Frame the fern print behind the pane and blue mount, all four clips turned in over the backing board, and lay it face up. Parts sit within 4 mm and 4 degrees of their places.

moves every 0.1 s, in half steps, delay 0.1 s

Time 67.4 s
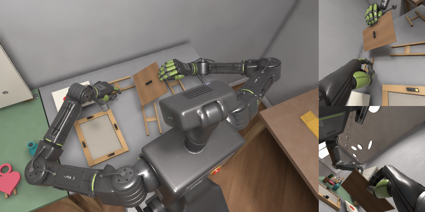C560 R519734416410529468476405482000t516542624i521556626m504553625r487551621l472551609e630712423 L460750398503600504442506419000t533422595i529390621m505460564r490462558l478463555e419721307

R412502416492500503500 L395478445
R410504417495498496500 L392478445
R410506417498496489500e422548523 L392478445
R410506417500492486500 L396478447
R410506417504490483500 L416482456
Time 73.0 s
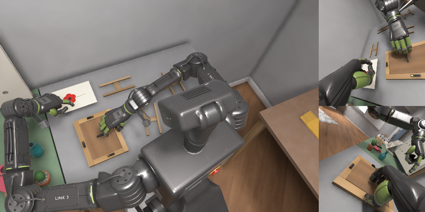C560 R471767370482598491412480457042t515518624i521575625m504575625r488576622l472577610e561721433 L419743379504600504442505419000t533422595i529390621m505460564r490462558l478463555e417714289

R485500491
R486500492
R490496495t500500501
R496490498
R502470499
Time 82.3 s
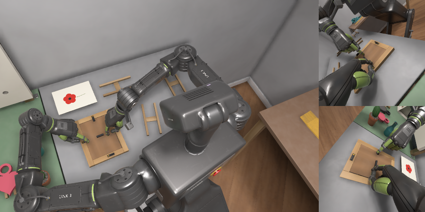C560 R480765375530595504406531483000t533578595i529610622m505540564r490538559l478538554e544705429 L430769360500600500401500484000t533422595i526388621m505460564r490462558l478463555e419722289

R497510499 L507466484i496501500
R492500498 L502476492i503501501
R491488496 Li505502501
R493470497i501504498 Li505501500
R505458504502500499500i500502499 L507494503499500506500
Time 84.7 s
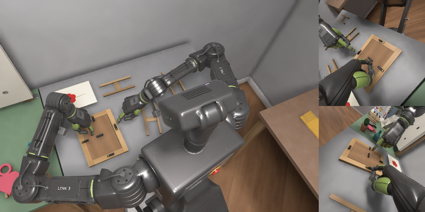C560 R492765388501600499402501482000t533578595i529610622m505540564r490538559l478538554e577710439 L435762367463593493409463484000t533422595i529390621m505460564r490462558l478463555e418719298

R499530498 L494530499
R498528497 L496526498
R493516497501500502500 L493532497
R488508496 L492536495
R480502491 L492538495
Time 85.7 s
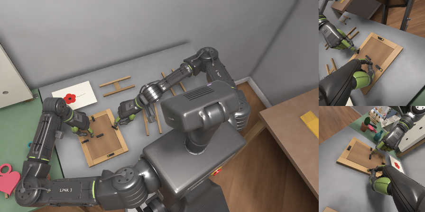C560 R486769384499600500401499483000t533578595i525601624m505540564r490538559l478538554e569716436 L435765368470595495406469483000t533422595i530390621m505460564r490462558l478463555e418721297

R498506475i504509497 Li498500500
R503504475i505510496
R507502474i506509496
R508502479i506508497 Li497502501
R506500480i508507498
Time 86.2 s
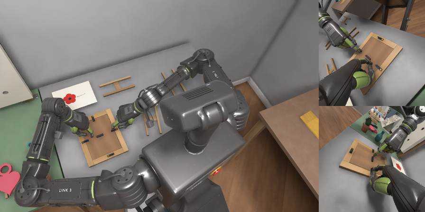C560 R486770380500600500401500484000t533578595i522611620m505540564r490538559l478538554e567718436 L434765368470595495406470483000t533422595i530389620m505460564r490462558l478463555e418721297

Ri510505498 Li497502502
R501500487i511503499 Li497502502
R494496501i512502499
R488490515i513501499e501478506 Li497501501
R486476516i511499499 Li497501501
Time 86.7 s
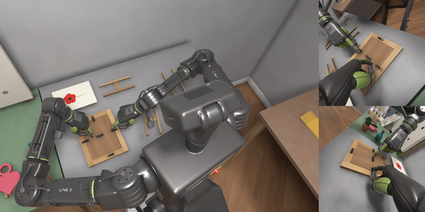C560 R486770381500600500401500484000t533578595i527615620m505540564r490538559l478538554e567716436 L434765367470595495406470483000t533422595i529390621m505460564r490462558l478463555e418721297

R492466505500492500500i509498500
R498474466500474500500i503497501 Li497502501
R500488425500454500500i495497502 L498534497
R502498405500446500500i493497502
R502500405500448500500i494498501
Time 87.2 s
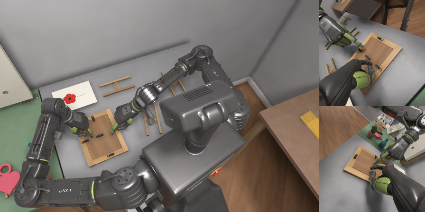C560 R485764372500600500408500461000t533578595i533611621m505540564r490538559l478538554e559712435 L434765367470595495406470483000t533422595i528389622m505460564r490462558l478463555e418721297

R501498419499456498500 Li498502500
R502500440497466499500
R500516469498480501500e480504491
R500530493
R499528506
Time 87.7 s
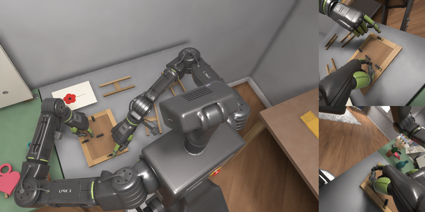C560 R485768355500600500424500435000t533578595i529610621m505540564r490538559l478538554e550713431 L434765367470595495406470483000t533422595i528389621m505460564r490462558l478463555e418721297

R497520511 Li499503501
R492508517 Li499504502
R489502521
R484500527
R480500529
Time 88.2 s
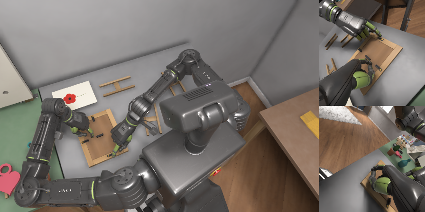C560 R484770358500600499424500435000t533578595i530611621m505540564r490538559l478538554e552714431 L434765367470595495406470483000t533422595i529390621m505460564r490462558l478463555e418721297

R478500525
R477500519i496498501
R475500516i492499501
R474502511
R473502505i490503500
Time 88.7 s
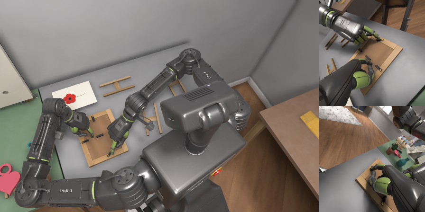C560 R480770362500600499425499433000t533578595i534607622m505540564r490538559l478538554e550713431 L435765367470595495406469483000t533422595i529391621m505460564r490462558l478463555e418721297

R474502500i491504499
R480502498
R484504501i493509497
hold
R489504505i493514496
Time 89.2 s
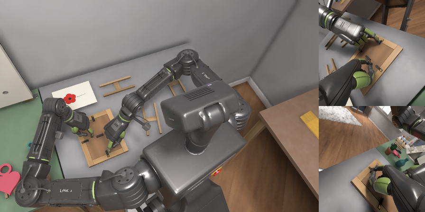C560 R477769361500600499425499433000t533578595i530600624m505540564r490538559l478538554e548713430 L435765367470595495406469483000t533422595i529391622m505460564r490462558l478463555e418721297

R503502512i493515495 Li499501501
R516496518i493516494 L493532497
R517480515i495514494 L498522497
R514466510i500505498 L506510499
R509474506i503499501 L512500500
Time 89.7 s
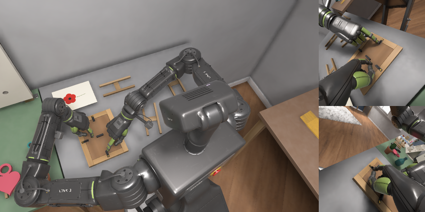C560 R480767363500600499424500435000t533578595i523616619m505540564r490538559l478538554e552711432 L434765367469595494406469483000t533422595i528390622m505460564r490462558l478463555e418721297

Ri505494502 L513490499
Ri504495502 L509472499
R503498498i503497501 L507456500i500499499
L506466501i501498499
L503486498
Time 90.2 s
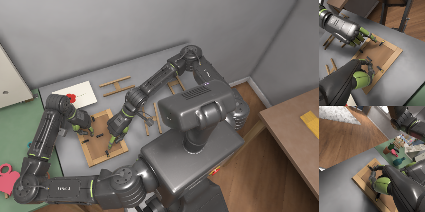C560 R480765364500600499424500435000t533578595i528611621m505540564r490538559l478538554e553710433 L436759367464593493408463483000t533422595i528392622m505460564r490462558l478463555e418718299

L502496499
hold
hold
hold
B497497500
B490488500
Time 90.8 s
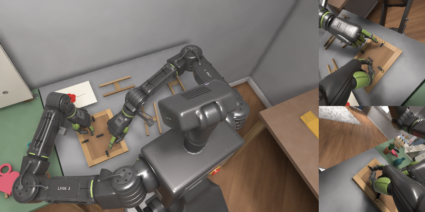C560 R481765364500600500424500435000t533578595i529610621m505540564r490538559l478538554e553710433 L436758367463593493409463483000t533422595i529391622m505460564r490462558l478463555e418718299

B480475501
B471465501
B468460501
B470463500
B476471500
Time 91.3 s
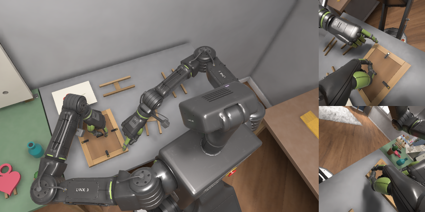C560 R502764362500600500424500435000t533578595i529610621m505540564r490538559l478538554e576710432 L457757366463593493409462483000t533422595i529391622m505460564r490462558l478463555e440718298

B487484500
hold
hold
hold
hold
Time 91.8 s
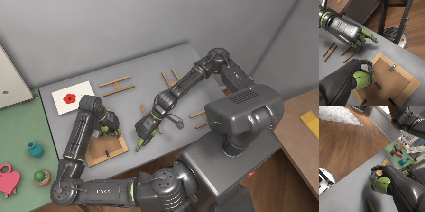C560 R507765362501600499424500435000t533578595i529610621m505540564r490538559l478538554e580710431 L463759365464593493409463483000t533422595i529391622m505460564r490462558l478463555e445718297

R511496498500500500500
R509496499
hold
hold
hold
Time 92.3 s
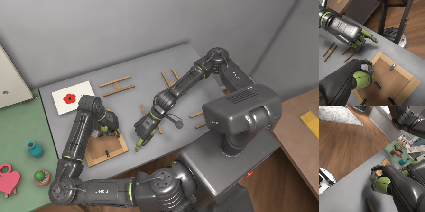C560 R508765362501600499424500435000t533578595i529610621m505540564r490538559l478538554e580710431 L464758365463593493409463483000t533422595i529391622m505460564r490462558l478463555e446718297

hold
R488494526499520506500 L472498494507478493500
R475492554497542514500 L442498487513456487500
R467496563496550517500 L427500482515446483500
R467498563496552517500 L427502482517446482500
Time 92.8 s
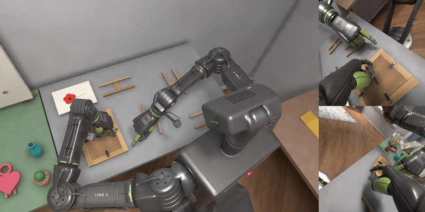C560 R504764369495600498413495451000t533578595i529610621m505540564r490538559l478538554e585713433 L456758364471595492412470463000t533422595i529390622m505460564r490462558l478463555e446717287

R467504563495552515500 L427504482517446482500
R467506563496550517500 L429506481517446485500
R467512563498550515500 L429510481517446485500
R469514560498550515500 L429512481518448484500
R474514549499540513500 L430516482517448482500
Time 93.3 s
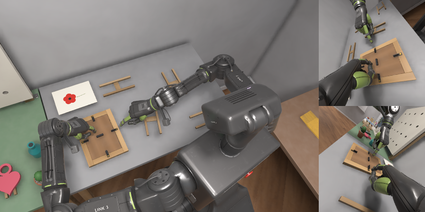C560 R494766387481598501402481496000t533578595i529610621m505540564r490538559l478538554e591725431 L436761359491599497440492421000t533422595i529390622m505460564r490462558l478463555e448715272

R482510535499528510500 L433516483515448483500
R491506520499516506500e496512493 L445514485511458488500
R497502507499508503500 L462510488509470492500
L480504494507482496500
L493500497
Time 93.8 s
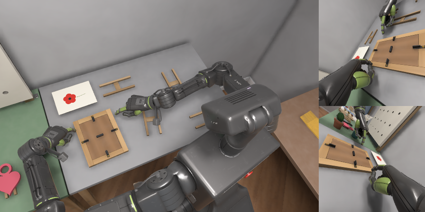C560 R490769393475597504404475515000t533578595i529610621m505540564r490538559l478538554e591729429 L422765356503600507474507404000t533422595i529390622m505460564r490462558l478463555e450714266

R503498501 L502498499500498500500
L502498499
hold
hold
hold
R503518498 L504516500501500502500
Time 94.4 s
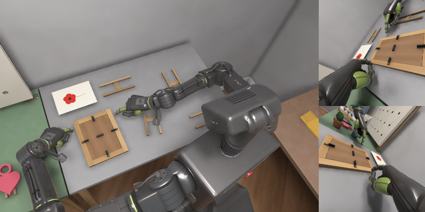C560 R490769393475597504404475515000t533578595i529610621m505540564r490538559l478538554e591729429 L421766356503600508476508403000t533422595i529390622m505460564r490462558l478463555e450714266

R503536498 L507536500
R502538496 L507538500
R501526497 L506526501
R498514497 L507512503
R495504496 L509504504
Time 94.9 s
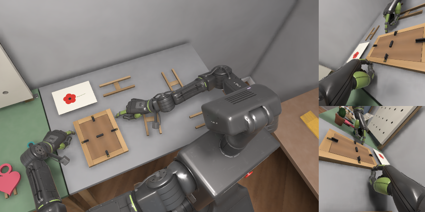C560 R490776393476597504404475515000t533578595i529610621m505540564r490538559l478538554e591734427 L422773356503600508476508403000t533422595i529390622m505460564r490462558l478463555e450716266

R492500495 L512498504
R493498497 L512498504
R496496498
L507498500i502498499
R501498497 Li502497499
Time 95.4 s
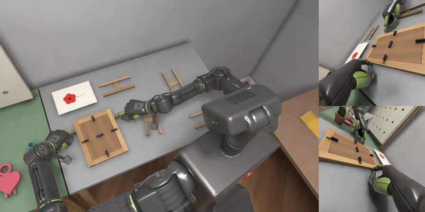C560 R488777392475597504404475515000t533578595i528607622m505540564r490538559l478538554e590734426 L423774357502600508476508403000t533422595i527392622m505460564r490462558l478463555e450716266

Ri502504499 L506498501i503497498
Li503496498
R499498498i502505498 L507498503i504496498
R498498497i502504498 L508496502i504496499
R498490497i503505498 L509490504
R499478498i503507497 L508478505i505495498
R497450499 L506450506i505494497
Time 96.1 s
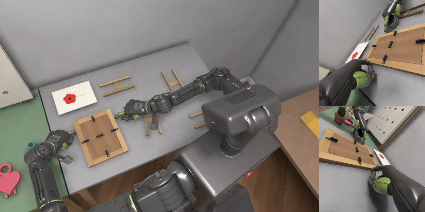C560 R487775392476597504404475515000t533578595i528605623m505540564r490538559l478538554e589733426 L423772357502600508476508403000t533422595i527394623m505460564r490462558l478463555e450716266

R495424503i503509496 L504422510i505493497
R490402511i504510496 L500402519i505492497
R488392519i504511496 L497394525
R484388527i504512495 L493390535i505491496
R481390531i504513495 L492390540i505490496
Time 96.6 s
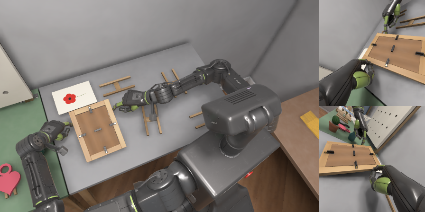C560 R485752397476597504404476515000t533578595i528606622m505540564r490538559l478538554e586720431 L421749362502600508477508403000t533422595i528394623m505460564r490462558l478463555e448712271

R480394532i504512495 L491396541i505489495
R485406528i505513495 L493406535i506489495
R491430515 L500432523i506489495
R496456498i506514494 L509458506i507489495
R507482477 L518484487
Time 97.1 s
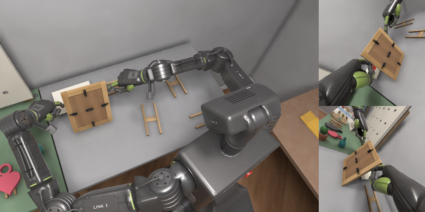C560 R482734404476597504404476516000t533578595i527607623m505540564r490538559l478538554e584709433 L418730368502600507477508403000t533422595i528392622m505460564r490462558l478463555e445710282

R517498456 L526500467i507488494
R530518434i506514493 L539520442
R538532417i507514493 L549532424i508488494
R541546408i507514493 L552544418
R541556411 L554554421
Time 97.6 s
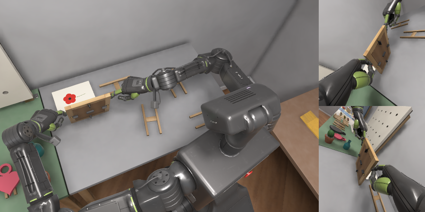C560 R489738390475597505405475516000t533578595i528610621m505540564r490538559l478538554e583715431 L424735354501600508478508403000t533422595i527391622m505460564r490462558l478463555e451705260

R539568419 L550564429i509488494
R535574428 L545572436
R529582437 L539580445i510488494
R522582448 L535582454
R517578459 L528578466
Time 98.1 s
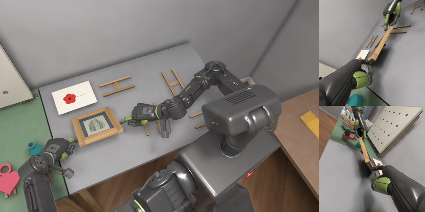C560 R498758372476597504404475516000t533578595i529610621m505540564r490538559l478538554e582731425 L433754335502600508477508403000t533422595i529390621m505460564r490462558l478463555e460687246

R511568469i507513493 L522568479
R504550481 L518552491
R501534490 L513536499
R500520496 L511522503
R500510496 L511514503
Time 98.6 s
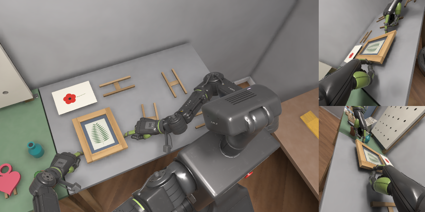C560 R501773367476597504404476516000t533578595i529610621m505540564r490538559l478538554e585739421 L435769330502600508477508403000t533422595i529389621m505460564r490462558l478463555e460689247

R500504496 L512506504i508490494
R498502497
Ri505511494
Li507490495
R499498498i505511495 L509498504
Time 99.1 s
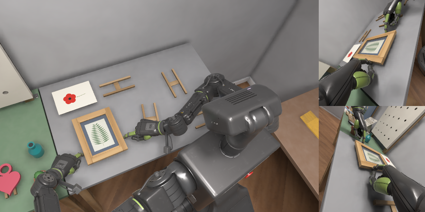C560 R501774367475597504404475515000t533578595i530611620m505540564r490538559l478538554e585740421 L435771330502600508478508403000t533422595i529390621m505460564r490462558l478463555e459689247

R509498504 L499498498
R518488510 L489488493
R511442517e497462521 L489448486
R496398524i501504497e475434528 L493406478i504494497
R485400528i496494503 L498392459i495506503
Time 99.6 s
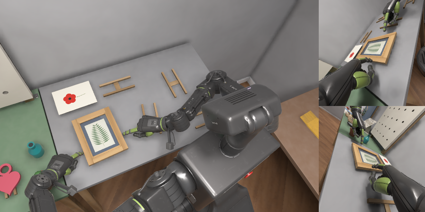C560 R502760371475597504404475515000t533578595i534621616m505540564r490538559l478538554e585733425 L432758326502600508476508403000t533422595i537379616m505460564r490462558l478463555e462685245

R479430527i495491505 L502402442i493510505
R485464517i496490505 L503422444
R496488505 L503444460i497504502
R501498502 L502472480
L500490493
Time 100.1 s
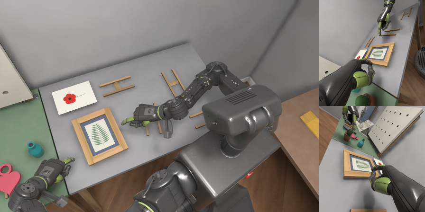C560 R499754374476597504404475515000t533578595i529610621m505540564r490538559l478538554e583727427 L432743316502600508476508403000t533422595i529390621m505460564r490462558l478463555e472674238

hold
hold
hold
hold
hold
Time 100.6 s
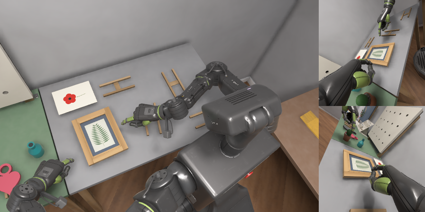C560 R499754374475597504404475515000t533578595i529610621m505540564r490538559l478538554e583727427 L432744315502600508476508403000t533422595i529390622m505460564r490462558l478463555e471674238

hold
hold
hold
hold
hold
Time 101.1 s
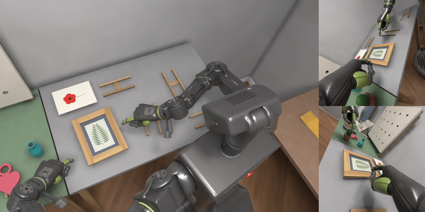C560 R499754374475597504404475515000t533578595i529610621m505540564r490538559l478538554e583727427 L432744315502600508476508403000t533422595i529390622m505460564r490462558l478463555e471674238

done
